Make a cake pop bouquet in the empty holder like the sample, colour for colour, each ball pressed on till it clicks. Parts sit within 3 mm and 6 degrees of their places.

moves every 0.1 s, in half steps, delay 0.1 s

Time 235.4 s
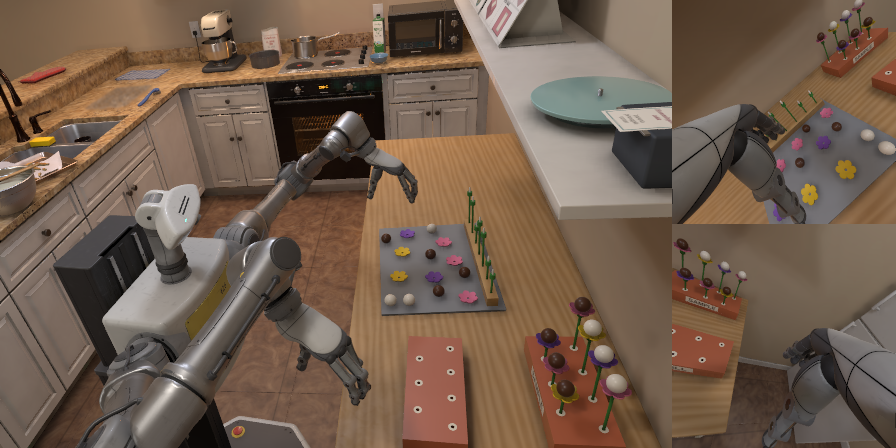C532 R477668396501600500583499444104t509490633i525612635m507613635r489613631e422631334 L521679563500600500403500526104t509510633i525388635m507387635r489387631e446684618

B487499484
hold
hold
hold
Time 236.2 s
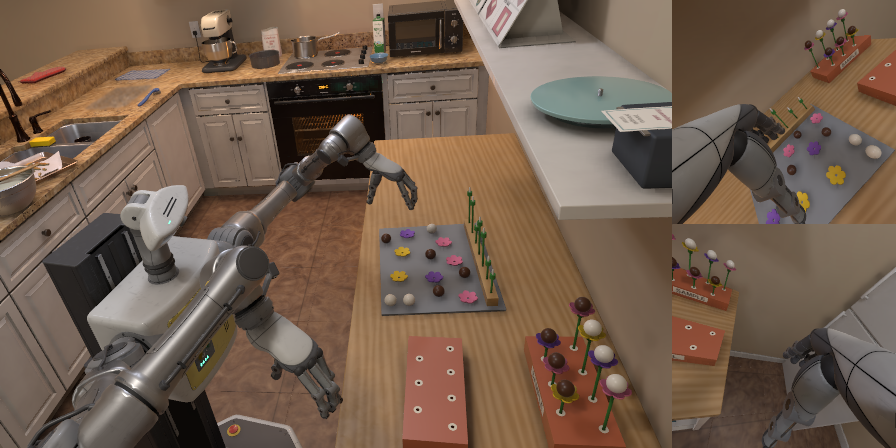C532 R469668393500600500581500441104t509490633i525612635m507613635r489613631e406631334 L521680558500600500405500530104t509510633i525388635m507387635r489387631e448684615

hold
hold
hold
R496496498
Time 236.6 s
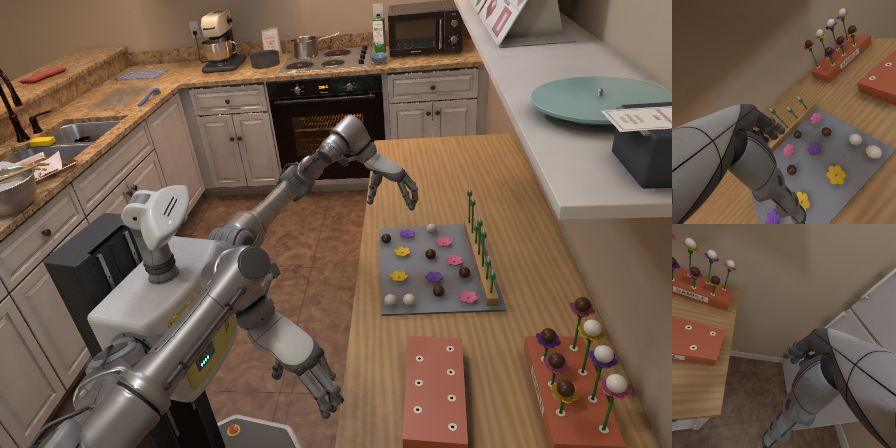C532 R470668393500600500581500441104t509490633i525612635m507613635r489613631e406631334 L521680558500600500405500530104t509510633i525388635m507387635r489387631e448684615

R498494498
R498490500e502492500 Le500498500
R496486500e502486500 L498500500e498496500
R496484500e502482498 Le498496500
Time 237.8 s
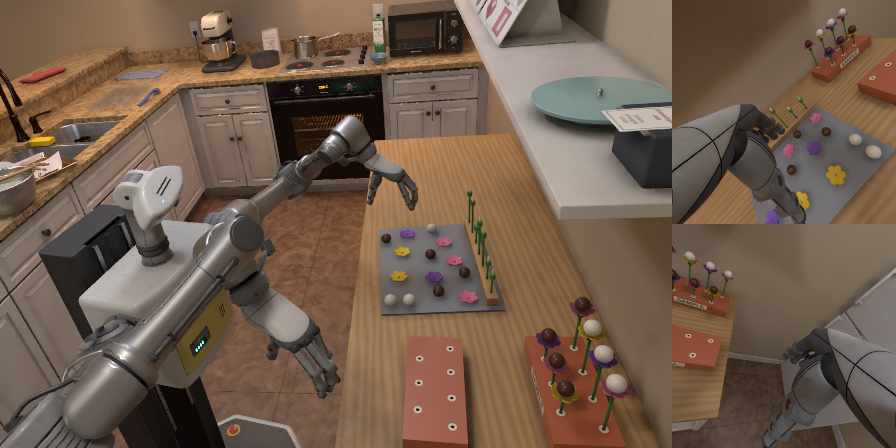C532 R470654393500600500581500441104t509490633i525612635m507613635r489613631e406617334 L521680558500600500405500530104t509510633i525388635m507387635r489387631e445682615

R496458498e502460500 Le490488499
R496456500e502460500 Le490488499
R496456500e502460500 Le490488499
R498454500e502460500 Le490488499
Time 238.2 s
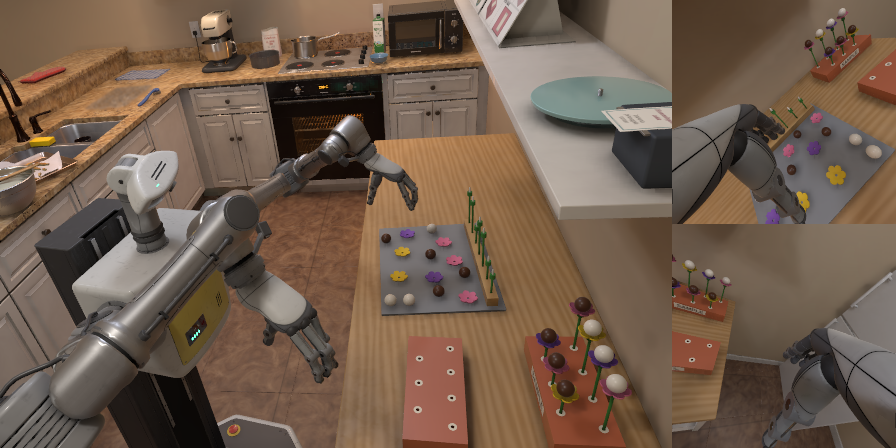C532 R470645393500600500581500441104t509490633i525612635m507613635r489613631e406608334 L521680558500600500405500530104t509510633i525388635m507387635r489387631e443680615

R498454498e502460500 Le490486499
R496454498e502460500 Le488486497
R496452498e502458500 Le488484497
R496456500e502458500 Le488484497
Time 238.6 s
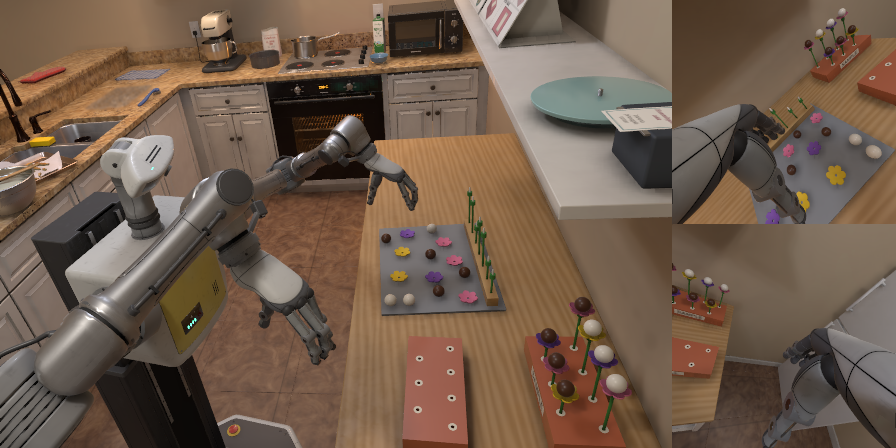C532 R470635393500600500581500441104t509490633i525612635m507613635r489613631e406599334 L521680558500600500405500530104t509510633i525388635m507387635r489387631e440677614

R496458500e502458500 Le488484497
R498458498e502458500 Le488484495
R498458498e502458500 Le486484495
R496458498e502458500 Le486482495
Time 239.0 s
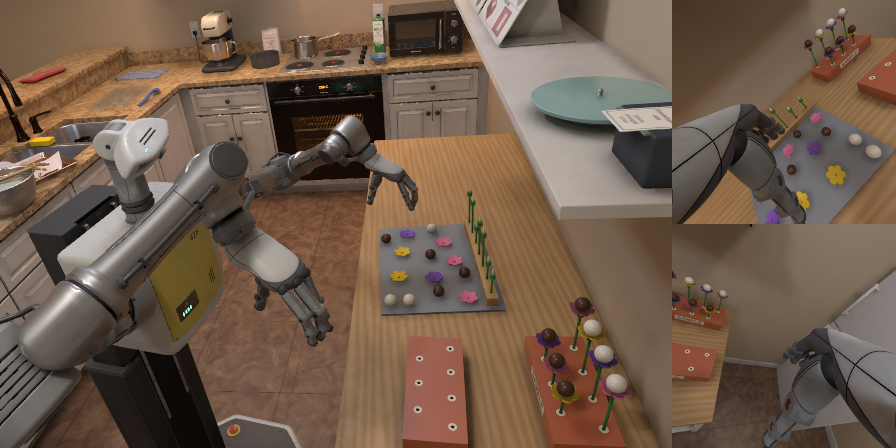C532 R470626393500600500581500441104t509490633i525612635m507613635r489613631e406590334 L521680558500600500405500530104t509510633i525388635m507387635r489387631e437673614

R496458500e502458500 Le486480495
R496460500e502460500 Le486482495
R496462500e502462500 Le488482495
R498464498e502464498 Le489484493
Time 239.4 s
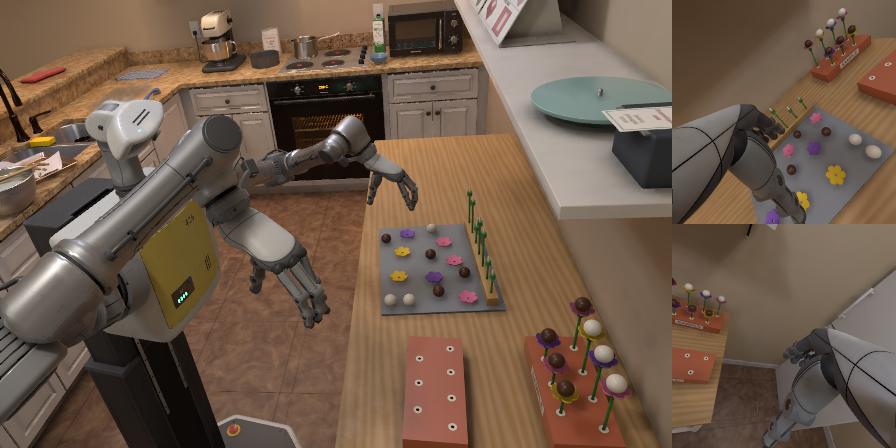C532 R470617393500600500581500441104t509490633i525612635m507613635r489613631e406581334 L521680558500600500405500530104t509510633i525388635m507387635r489387631e433669613

R498466498e502462498 Le489482493
R496468498e502466498 L498496500e491484493
R496472498e502472500 Le492488495
R496474500e502478500 Le494490495
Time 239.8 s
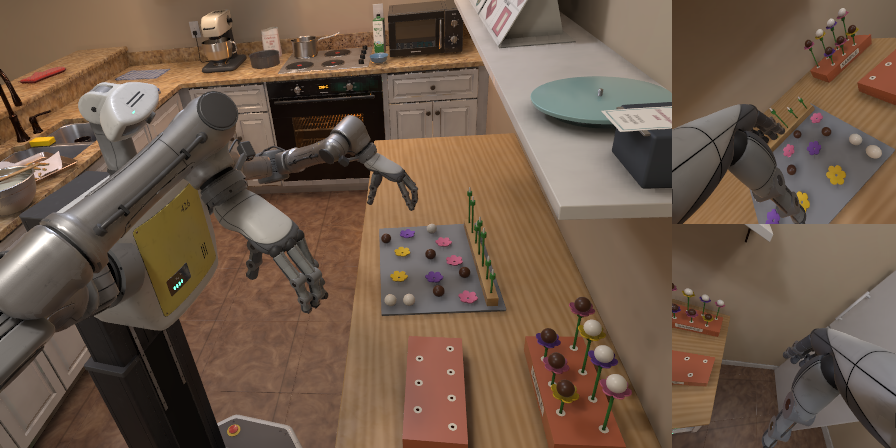C532 R470611393500600500581500441104t509490633i525612635m507613635r489613631e406573334 L521680558500600500405500530104t509510633i525388635m507387635r489387631e430666611

R496476500e502480500 Le496490496
R496480498e502484500
R496486498e502488500 L496496498
R496490500e502492500
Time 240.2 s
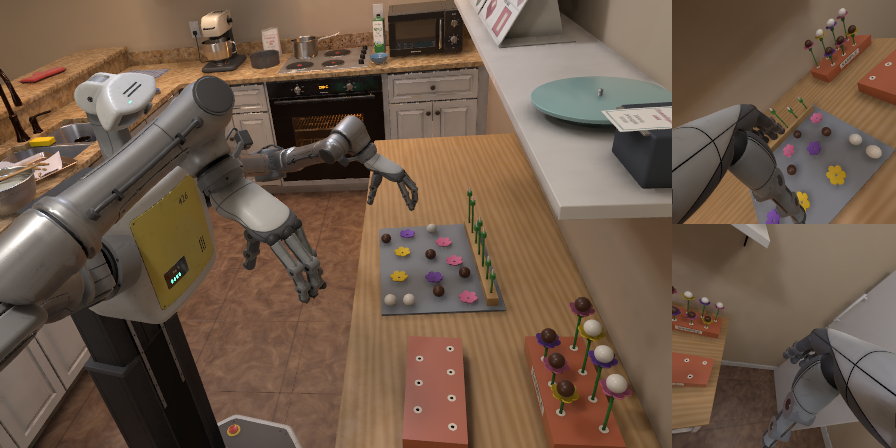C532 R470607393500600500580500441104t509490633i525612635m507613635r489613631e406570334 L521680558500600500405500530104t509510633i525388635m507387635r489387631e429664611

R498492500e502494500
hold
hold
R496498498
hold
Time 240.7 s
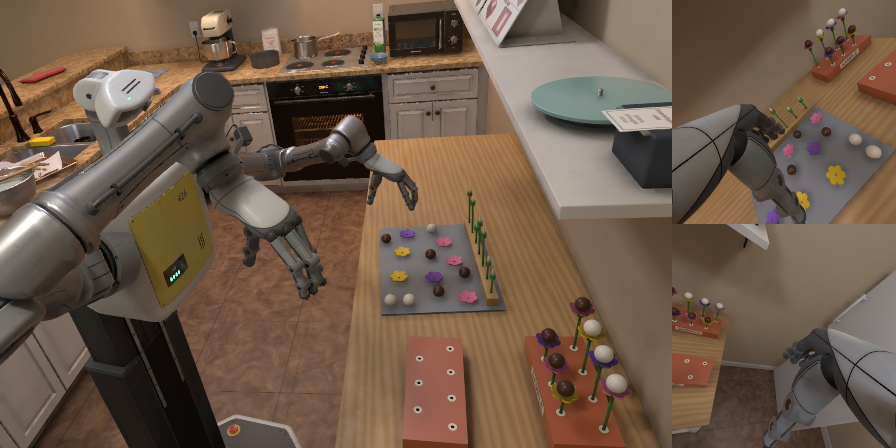C532 R470606393500600500581500441104t509490633i525612635m507613635r489613631e406569334 L521680558500600500405500530104t509510633i525388635m507387635r489387631e429664610

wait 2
Li499500500m500507500r500502500
Li496500500m499528494r499521500
Li493500500m499554474r499555485
Li493500500m500555451r500563458
Lm501533458r501544444
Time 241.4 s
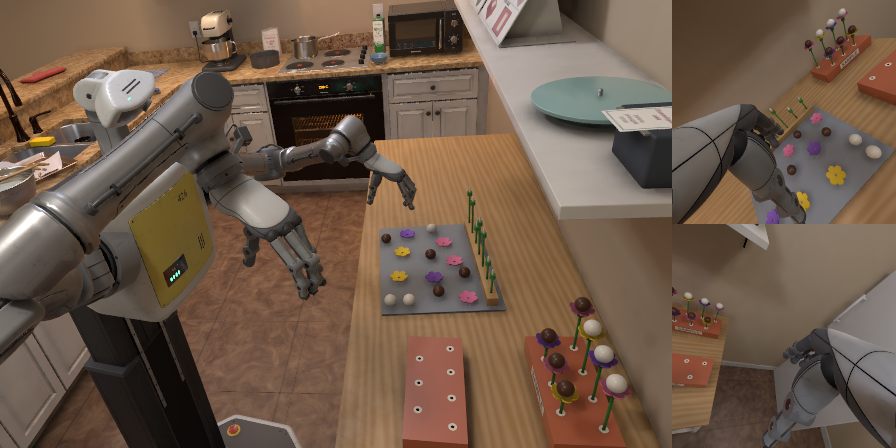C532 R470606393500600500581500441104t509490633i525612635m507613635r489613631e406569334 L521680558500600500405500530084t509510633i520388635m506432619r487429625e429664610

Lm501510477r502515458
Lm501502492
Lm500501494r501500494
Lr500500498
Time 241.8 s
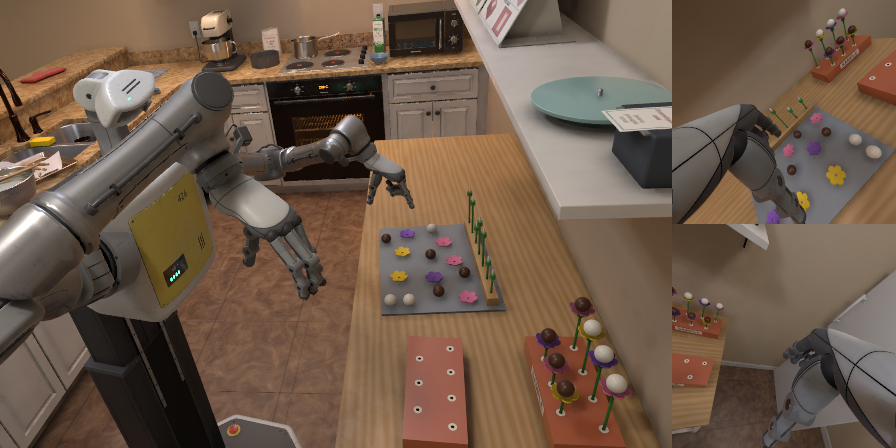C532 R470606393500600500581500441104t509490633i525612635m507613635r489613631e406569334 L521680558500600500405500530074t509510633i517388634m507453584r489457573e429664610

hold
hold
L514502495t500497501i499504501
L535506491t501494501i500509502
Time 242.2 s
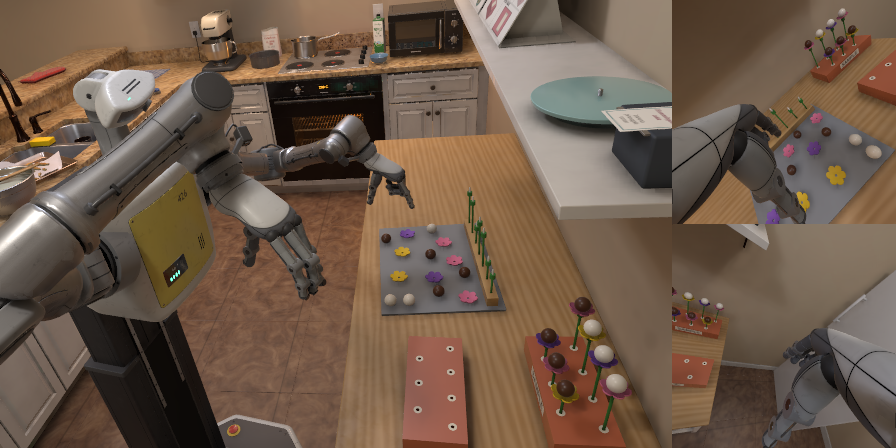C532 R470606393500600500581500441104t509490633i525612635m507613635r489613631e406569334 L521680558500600500405500530073t509510633i517388634m506453581r489457572e430664610

L562510485t502491500i500512501
L584514481t502490500i500512500
L596518478t502490500i500510500
L600518477t502490500i500510500
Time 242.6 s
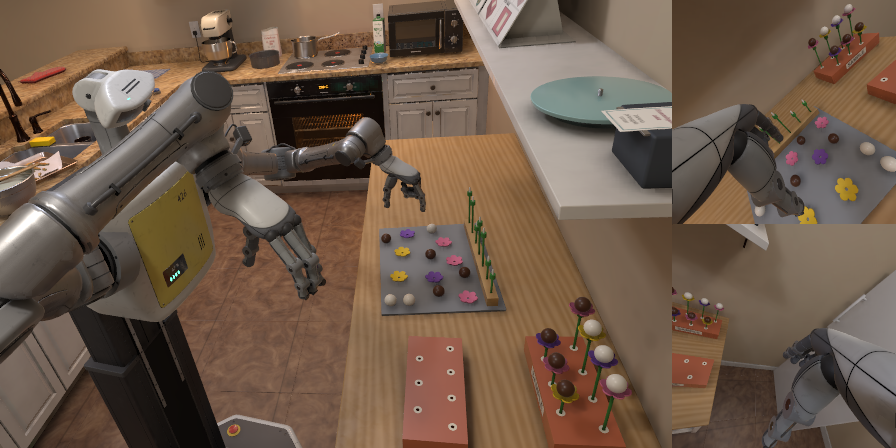C532 R470606393500600500581500441104t509490633i525612635m507613635r489613631e406569334 L537683555499600500405499530055t510499634i516403635m506453581r489457572e445663605

L600518477500498498500t502490500i500510500
L600518477500494496500t502490500i500511500
L602518477500484496500t502489500i500505500
L601518475500474498500i500505500
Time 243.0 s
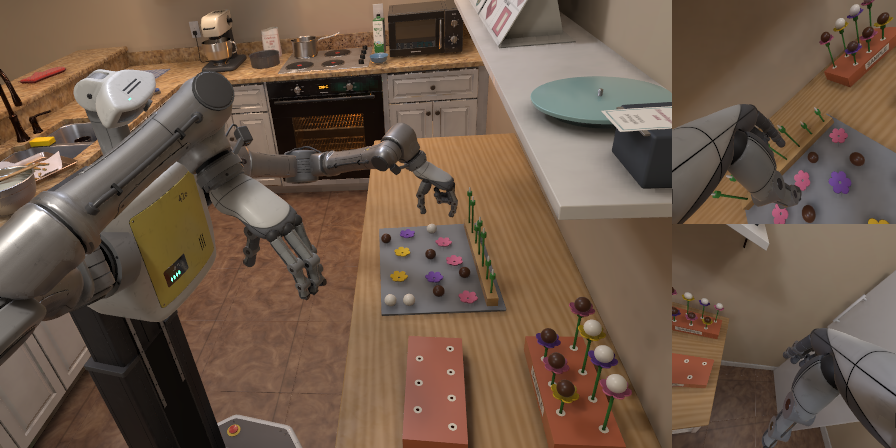C532 R470606393500600500581500441104t509490633i525612635m507613635r489613631e406569334 L559688551499600500404499527036t512487634i516415636m506453581r489457572e463665594

L597518474500468496500t500498500
L590516478500466496500t500499500
L570512482502472496500t500499500
L545506488502480496500t500497499i500506499m500500499r500500499
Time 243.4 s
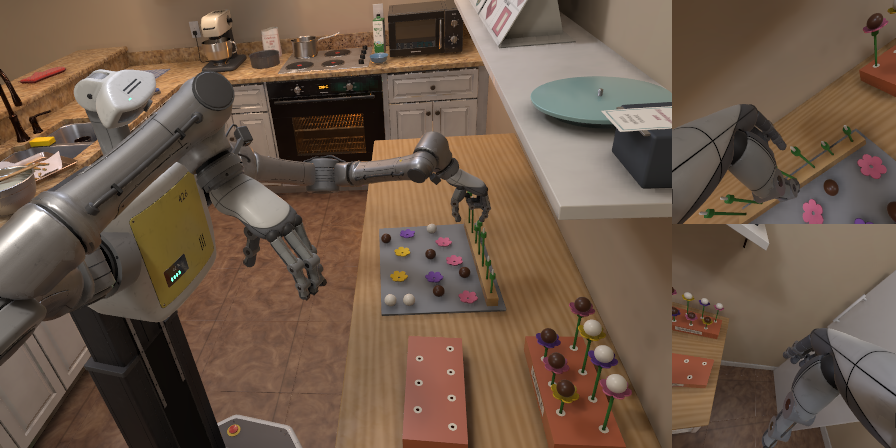C532 R470606393500600500581500441104t509490633i525612635m507613635r489613631e406569334 L580692547499600499400499505029t513481634i516418636m506453580r489457572e477666579

L521502494500488496500t501483497i502519496m500500497r500500497
Lt500499500i500501500m500499500r500500499
L498498500i499493501m500500501r500500501
hold
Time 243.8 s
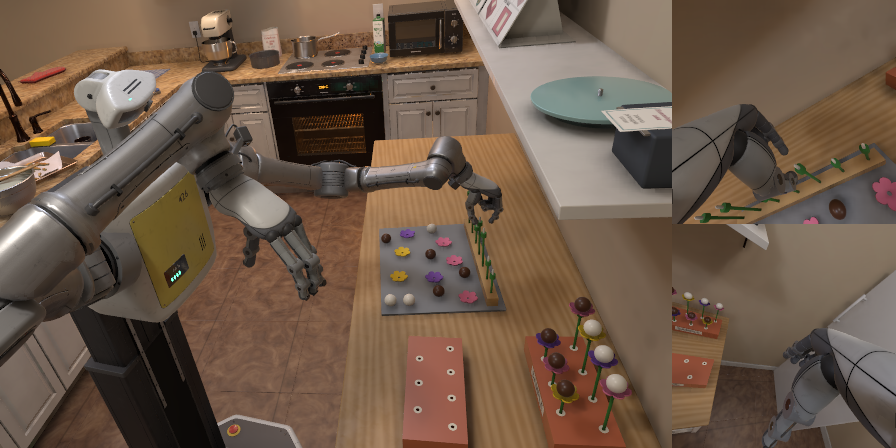C532 R470606393500600500581500441104t509490633i525612635m507613635r489613631e406569334 L584693546500600500400500498014t515472633i518430634m507453578r489457570e479666576

L498500498t500500501i500501501
L498512498t501495500i500505500
L498526500t501494500
L498532500t501495500i500506500
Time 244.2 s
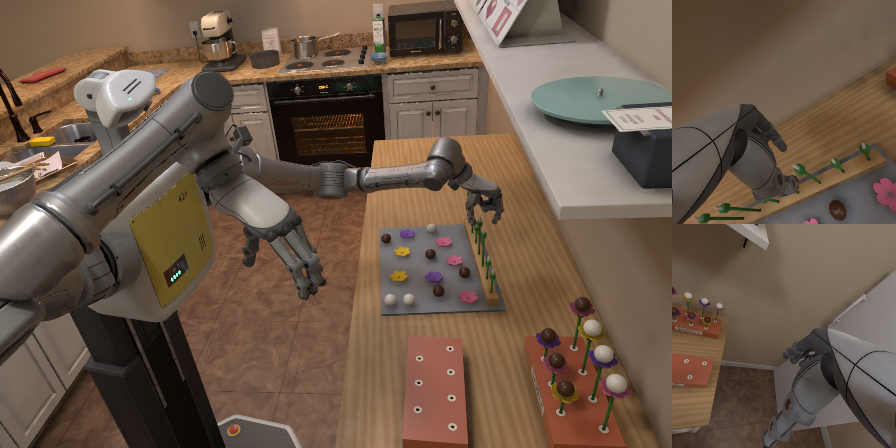C532 R470606393500600500581500441104t509490633i525612635m507613635r489613631e406569334 L585695546500600500400500498021t514475634i517423636m507453580r489457571e478668576

L498534500
L498532500t501497500i500505500
L498526500t501497500i500506499
L498514500t501497500i500506499
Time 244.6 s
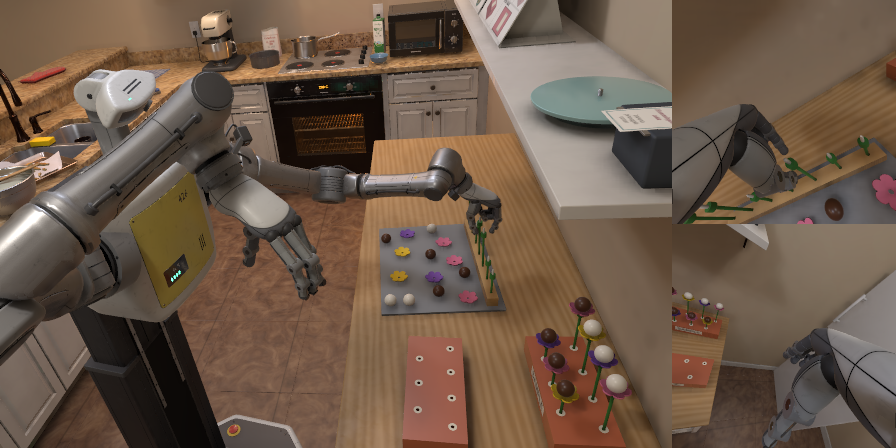C532 R470606393500600500581500441104t509490633i525612635m507613635r489613631e406569334 L585702546500600500400500498014t515471634i517428636m507453580r489457571e477670575

Lt501497500i500505500
Lt501497500i500504500
Lt500497500i500504500
Lt500496500i500505500
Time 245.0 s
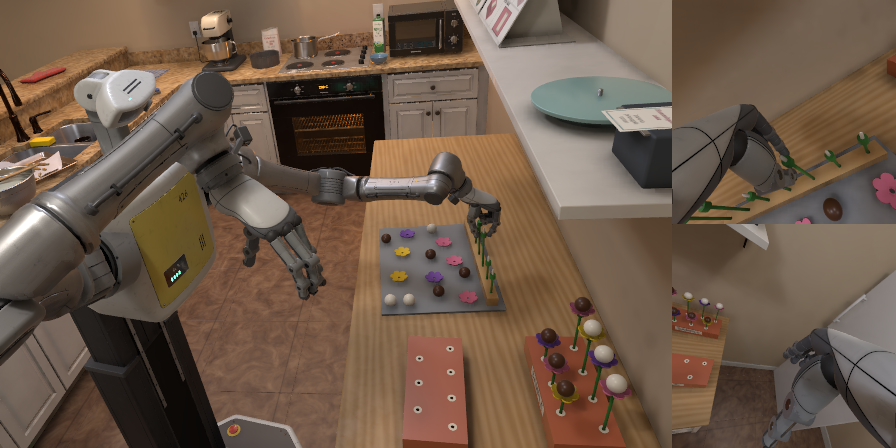C532 R470606393500600500581500441104t509490633i525612635m507613635r489613631e406569334 L585704546500600500400500498007t516467634i517435635m507453580r489457571e477671575

hold
Lt500498499i500502499
Lt500493498i501507497m500500498r500500498
Lt501487496i502512495m500500496r500500497
Lt501485495i502514495r500500497
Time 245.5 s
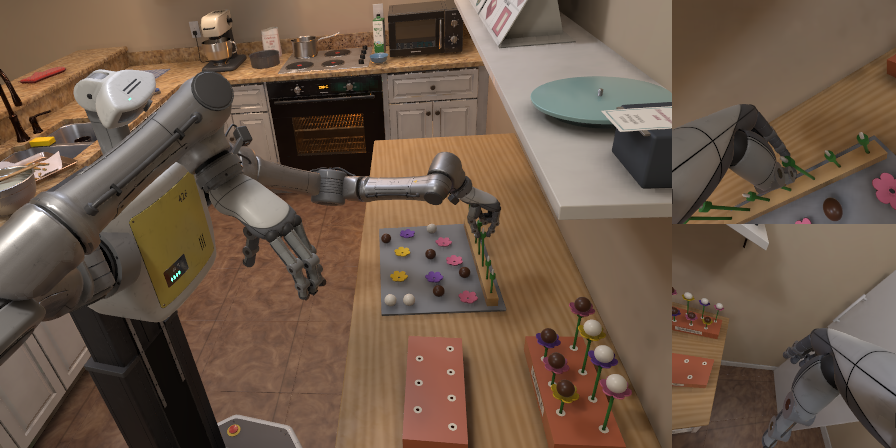C532 R470606393500600500581500441104t509490633i525612635m507613635r489613631e406569334 L585704546500600500400500498004t516466634i517438635m507453579r489457570e477671575

Lt501485495m500500497r500500497
Lt501485495m500500497r500500497
Lt501485496i503514495m500500497r500500497
Lt501485495i503515494m500500497r500500497
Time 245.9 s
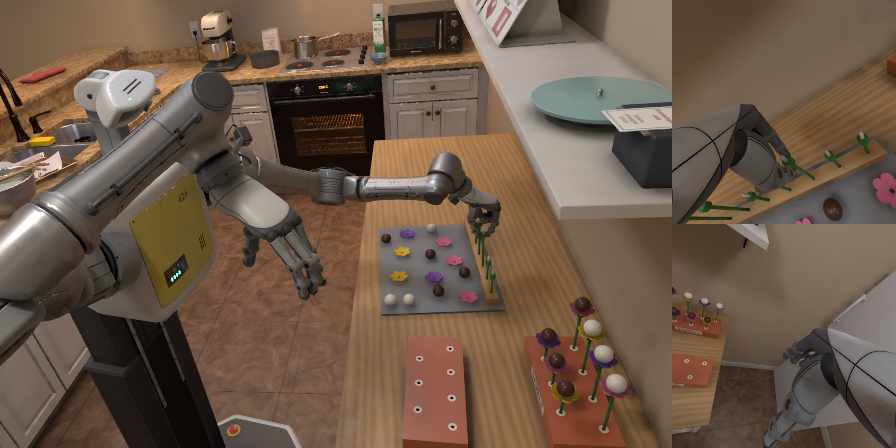C532 R470606393500600500581500441104t509490633i525612635m507613635r489613631e406569334 L585704546500600500400500498003t516464633i517438635m507453575r489457567e477671575

L496494500t501485495m500500497r500499497
L494494497t501485495m500500497r500499497
Lt501485495m500500497r500499497
Lt501485495m500500497r500499498
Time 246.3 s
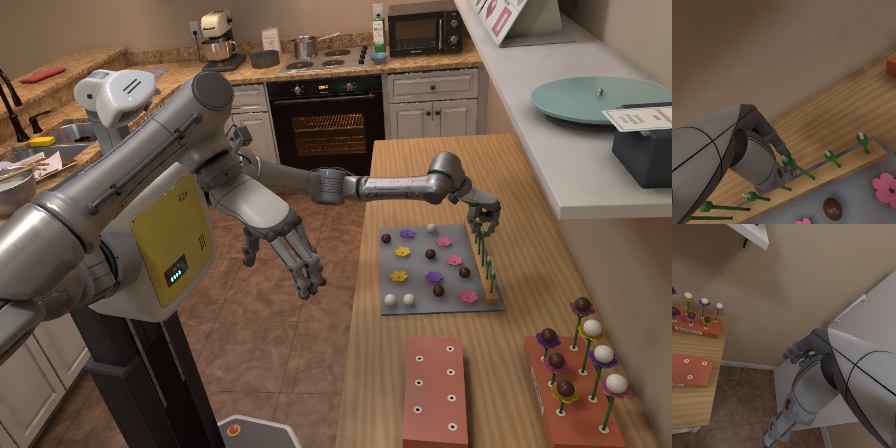C532 R470606393500600500581500441104t509490633i525612635m507613635r489613631e406569334 L584703546501600500400501498003t516464634i518438635m507453571r489456563e477671575

Lt501485495m500499497
Lt501485495r500498499
L498488500t502484495m500499499
L496474500t502484495
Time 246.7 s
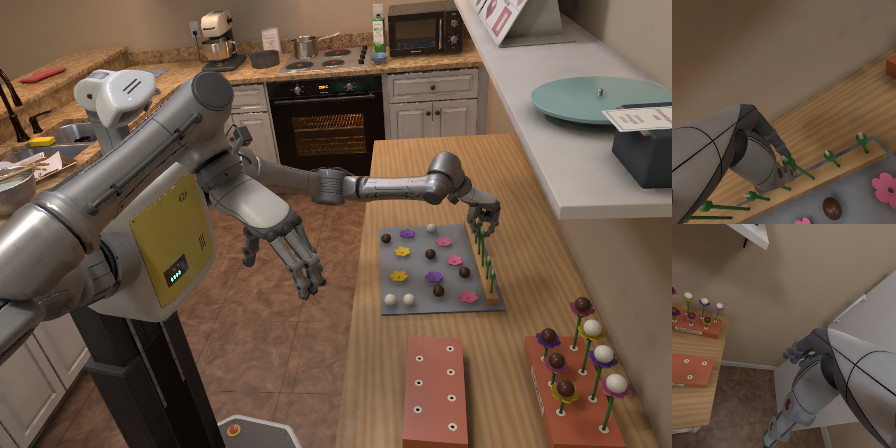C532 R470606393500600500581500441104t509490633i525612635m507613635r489613631e406569334 L584703546500600500400500498003t516465634i518438635m507452568r489454561e477671575

L496460500t502485495
L498454500t502485495
L492454497t502484495
L481456492t502484495
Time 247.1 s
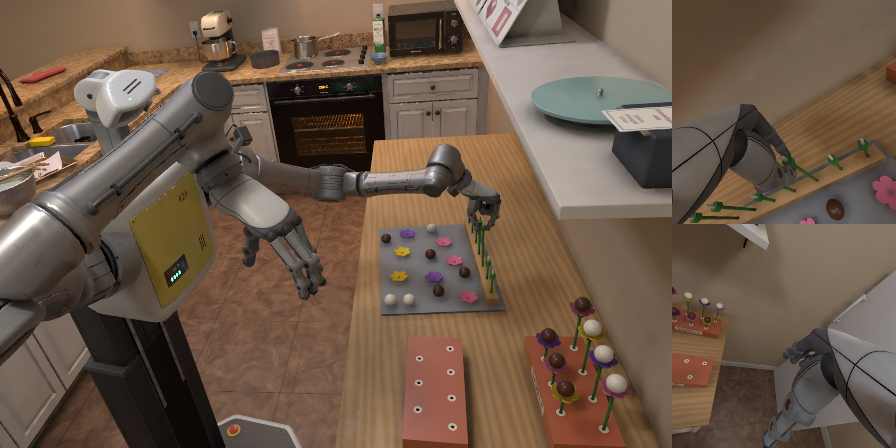C532 R470606393500600500581500441104t509490633i525612635m507613635r489613631e406569334 L584697546501600500400501498003t516464634i518438635m507452568r489453560e478668576

L459464482500504502500
L434476470500506502500
L422486451502508500500
L422494431502508500500
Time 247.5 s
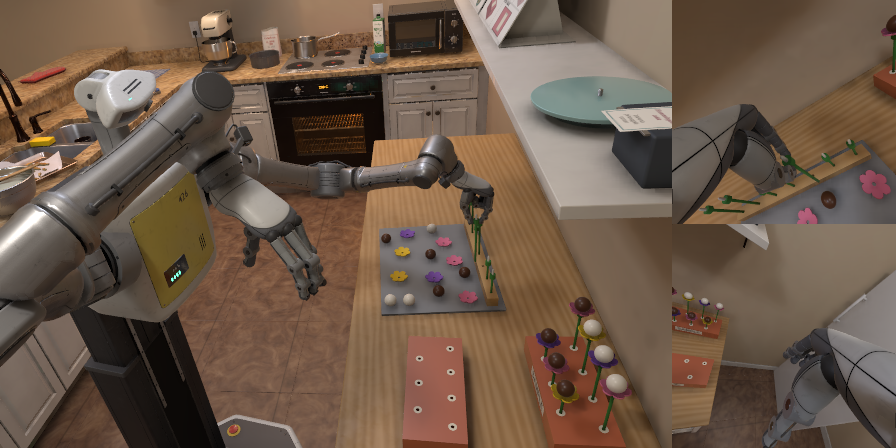C532 R470606393500600500581500441104t509490633i525612635m507613635r489613631e406569334 L574689541500600500400500500003t516464634i518438635m507452568r489453560e474670580

L433496412500510502500
L448496401500512502500
L461496394500512502500
L469492391498512502500
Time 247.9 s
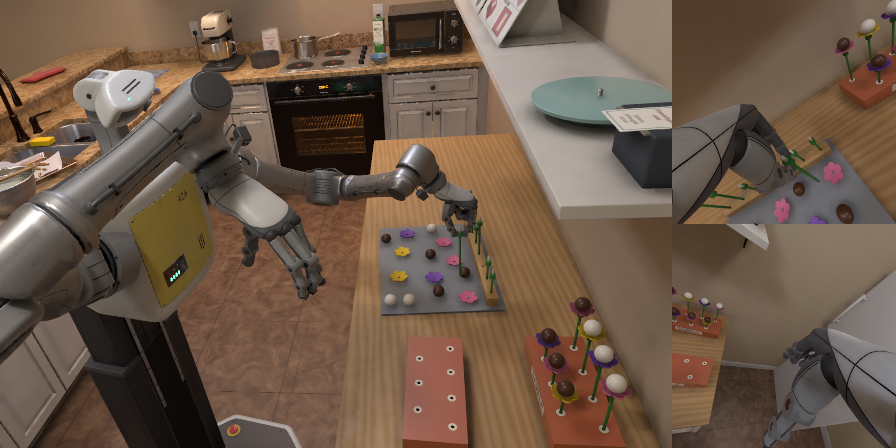C532 R470606393500600500580500441104t509490633i525612635m507613635r489613631e406569334 L563689524501600501400501507003t516464634i518438635m507452568r489453560e473673577

L473492391498514502500
L475492391500514500500
L475492393500514500500
L475492391498514500500
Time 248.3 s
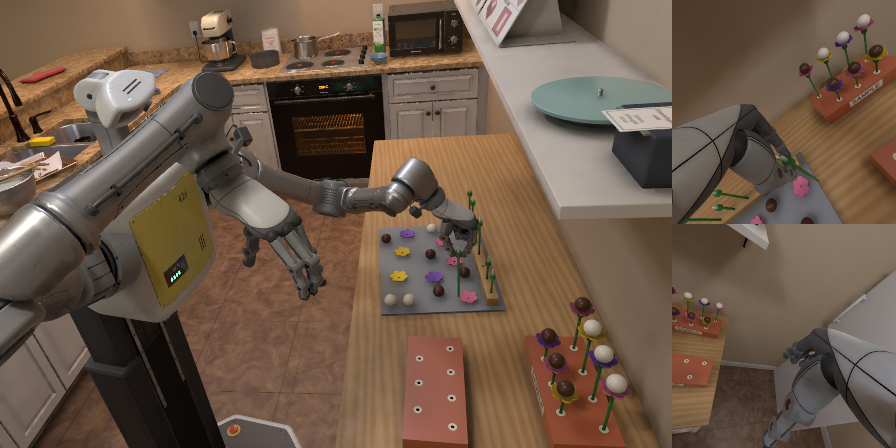C532 R470606393500600500581500441104t509490633i525612635m507613635r489613631e406569334 L557687498500600501402500518003t516464634i518438635m507452568r489453560e481677561

L475494393498514500500
L475494391500514502500
L475492391500514502500e528492428
L477492394500514500500
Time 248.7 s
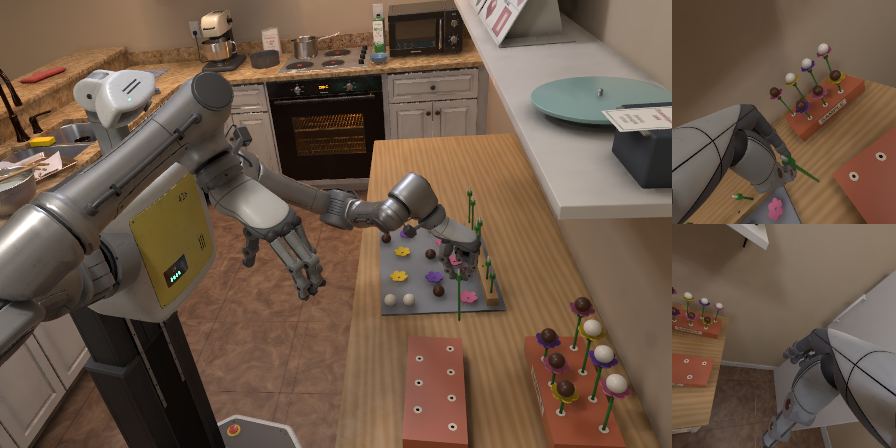C532 R470606393500600500581500441104t509490633i525612635m507613635r489613631e406569334 L553686474500600500404499528003t516464634i518438635m507452568r489453560e487676546

L475492395498514500500
L475494395498512500500
L473496393498512498500
L473500395498512498500
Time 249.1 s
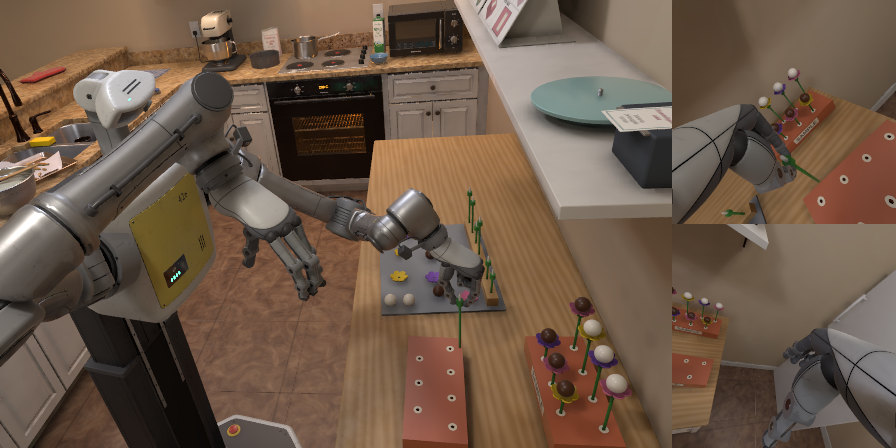C532 R470606393500600500581500441104t509490633i525612635m507613635r489613631e406569334 L548685451500600500407500537003t516464634i518438635m507452568r489453560e491675529

L471502395500512500500
L467506397500510500500
L467508399498510500500e498488428
L466510405498508500500e496488431
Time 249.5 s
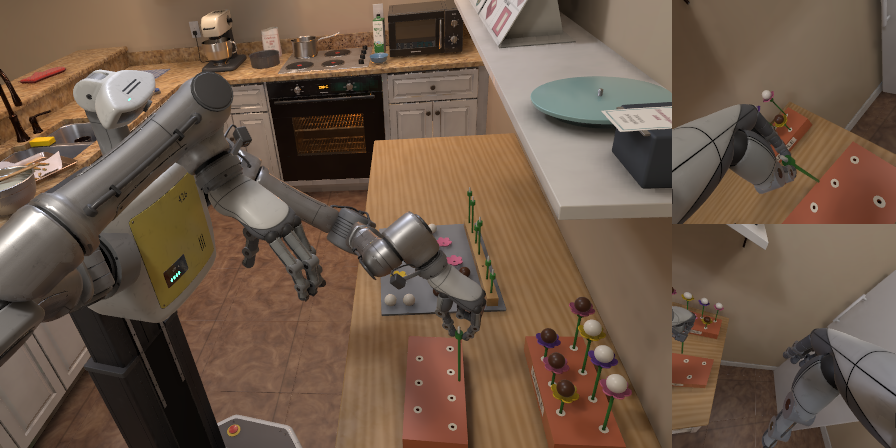C532 R470606393500600500581500441104t509490633i525612635m507613635r489613631e406568334 L542687428500600501410499545003t516464634i518438635m507452568r489453560e491673512

L471510421498506500500
L477510444498506498500
L485506469
L493500489
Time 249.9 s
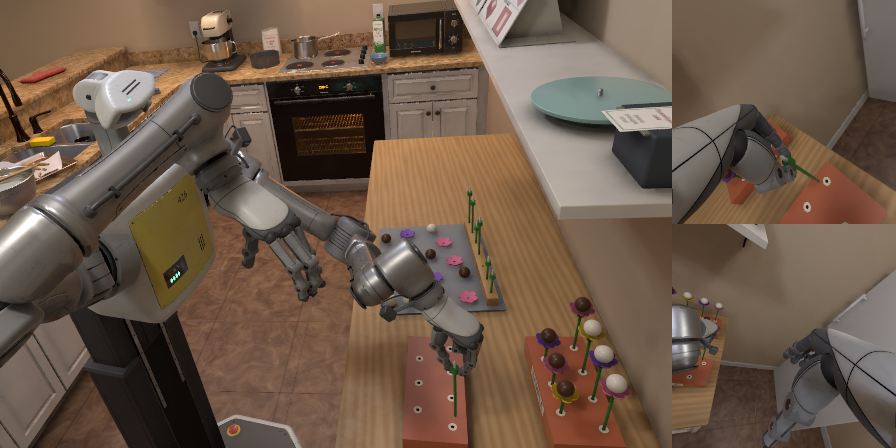C532 R470606392500600500581500441104t509490633i525612635m507613635r489613631e406569334 L537689413500600501413500548003t516464634i518438635m507452568r489453560e490672503

hold
L500498504
hold
hold
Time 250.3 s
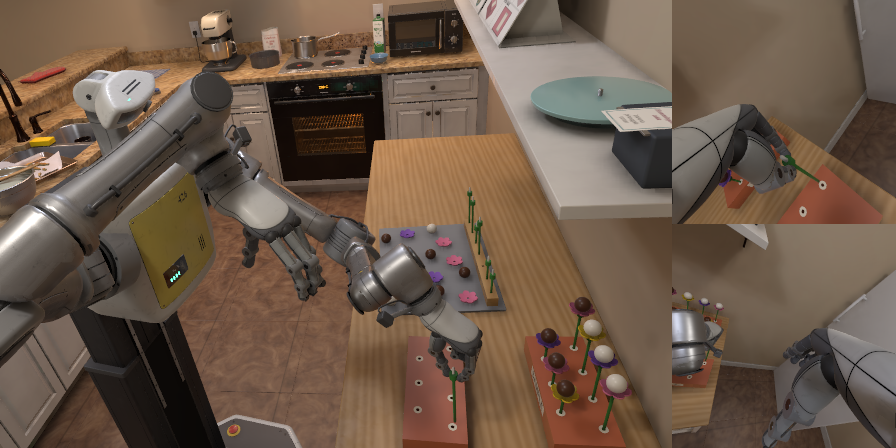C532 R470606393500600500581500441104t509490633i525612635m507613635r489613631e406569334 L537689411500600500413500549003t516464634i518438635m507452568r489453560e490672502

L500498504
L499498506
L499498506
hold
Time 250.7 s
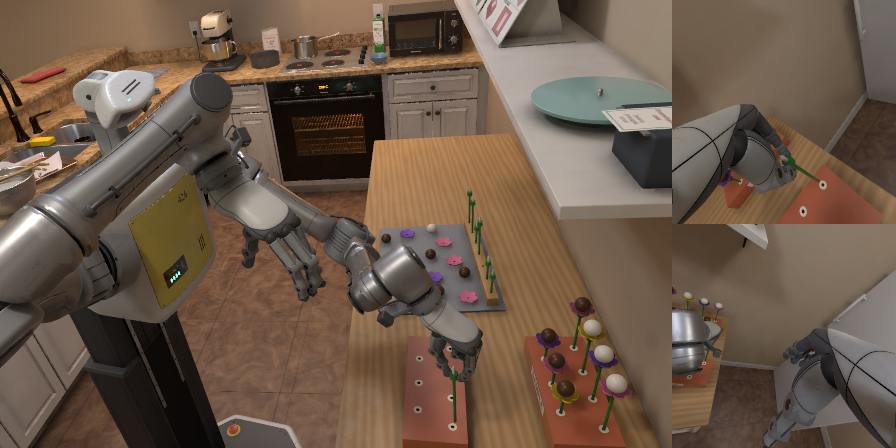C532 R470606392500600500581500441104t509490633i525612635m507613635r489613631e406569334 L537689411500600500413500549003t516464634i518438635m507452568r489453560e490672503

L500498504
hold
L498500504
L498504504500500502500t504484495i501514495
L500510504498500504500t504484495
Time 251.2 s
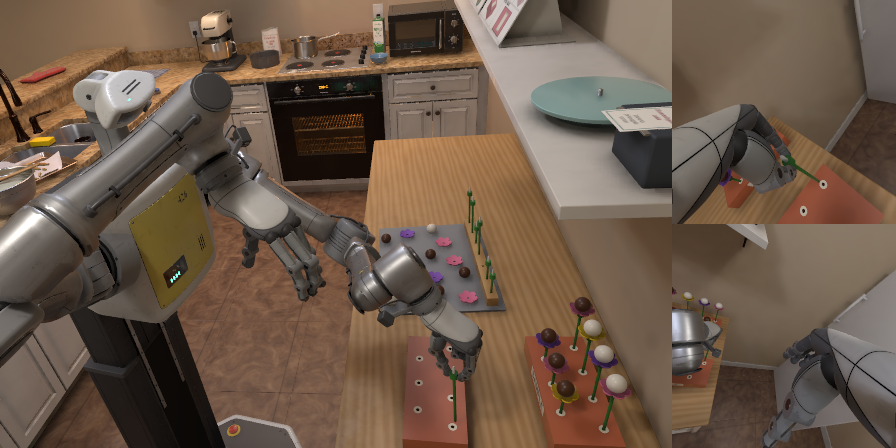C532 R470606392500600500581500441104t509490633i525612635m507613635r489613631e406569334 L537690412500600500413500549003t516464634i518438635m507452568r489453560e490672503

L499512506497500506500t505484495
L499512506497500506500t504485495
L500506504t504485495
Lt504485495
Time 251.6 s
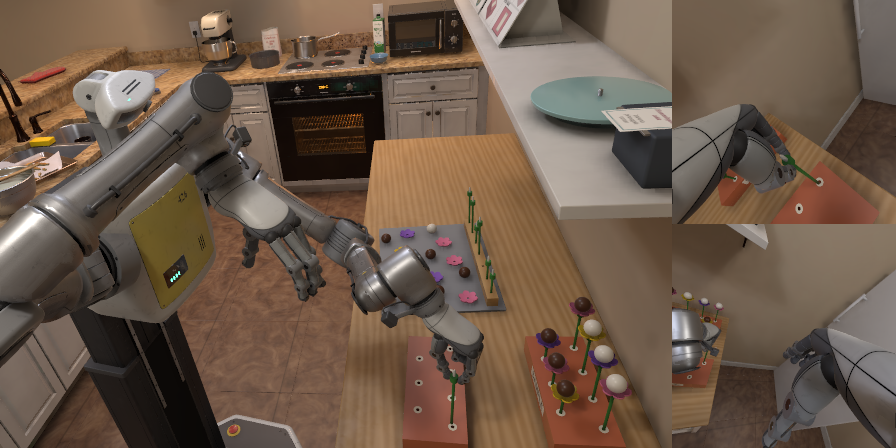C532 R470606393500600500581500441104t509490633i525612635m507613635r489613631e406569334 L537693412496600499413497549003t516464633i517437635m507452568r489453560e489673503

Lt504485495
Lt504486495
Lt504486495
L498498504498500498500t504486495i503516494
L498498504494500495500t504486496
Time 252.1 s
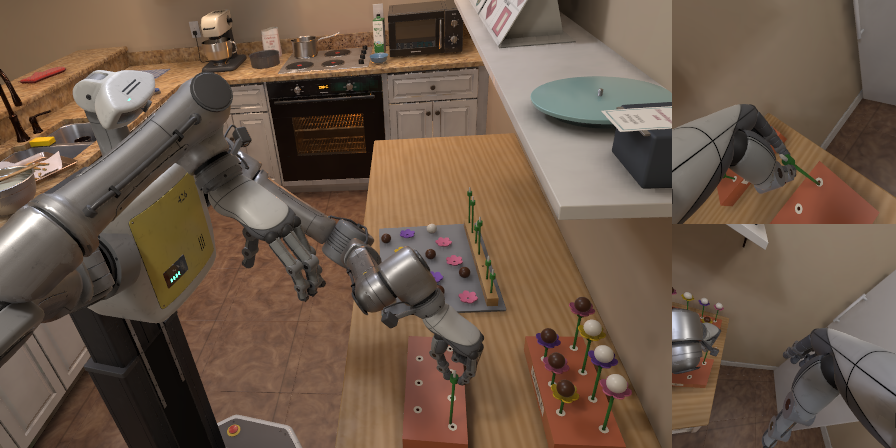C532 R470606392500600500581500441104t509490633i525612635m507613635r489613631e406569334 L537693412497600498413498549003t516464633i517437635m507452568r489453560e489674504

L498498504
hold
hold
hold
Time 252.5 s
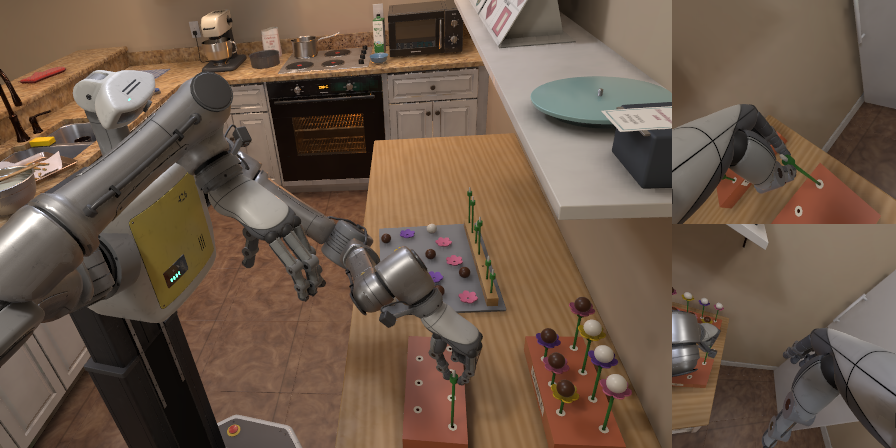C532 R470606392500600500581500441104t509490633i525612635m507613635r489613631e406569334 L537693412498600496413500549003t516464634i518437635m507452568r489453560e488675505

Lt504485495
L500498502t504485495
L500504502t504486495
L500508502t504486496
L500506502t504486496
Lt504486496
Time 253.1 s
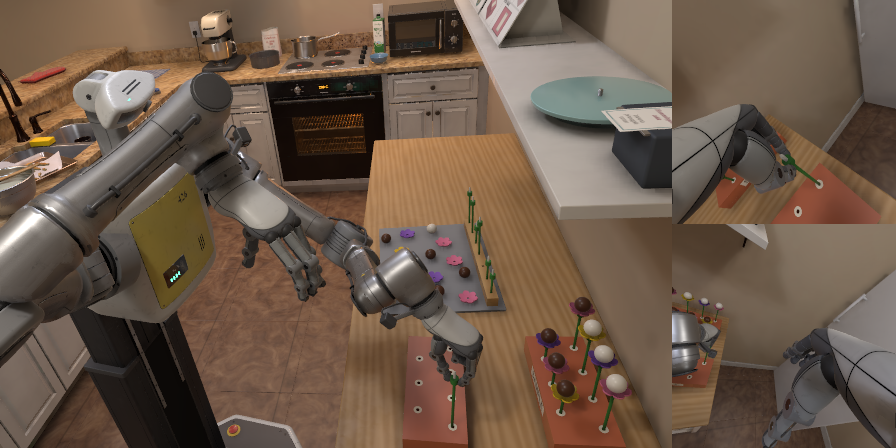C532 R470606393500600500581500441104t509490633i525612635m507613635r489613631e406569334 L537694412498600496413500549003t516464633i518437635m507452568r489453560e488675505

L498498504t504486495
L498498504t504486495
L498500504t504486495
L500508502t504486496
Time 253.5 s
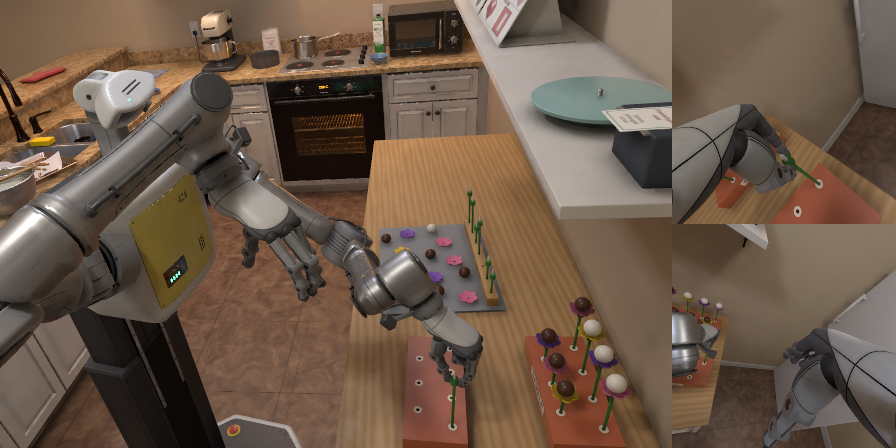C532 R470606393500600500581500441104t509490633i525612635m507613635r489613631e406569334 L537694412498600496413500549003t516464633i518437635m507452568r489453560e488675505

L500518502t504486496
L498526502t504486496
L498526504t504486496
L498522504t504486496
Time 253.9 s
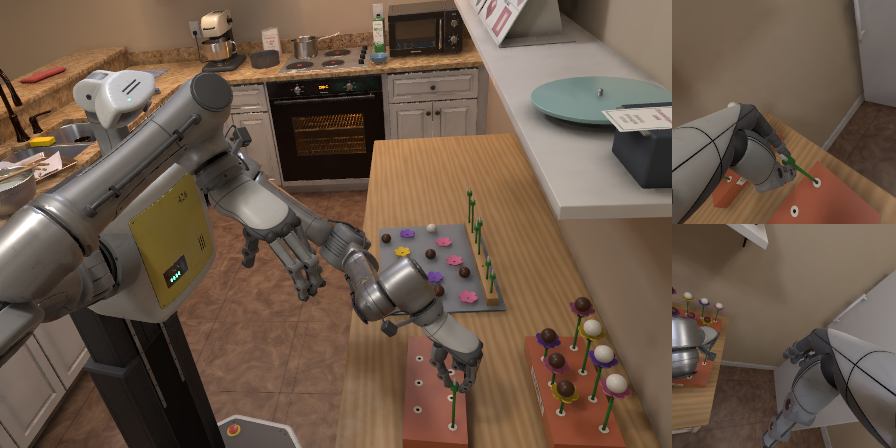C532 R470606392500600500581500441104t509490633i525612635m507613635r489613631e406569334 L537699412498600496413500549003t516464634i518438635m507452568r489453560e486677505

L498516504t504486495
L498508502t504486495
Lt504486495
Lt504486496
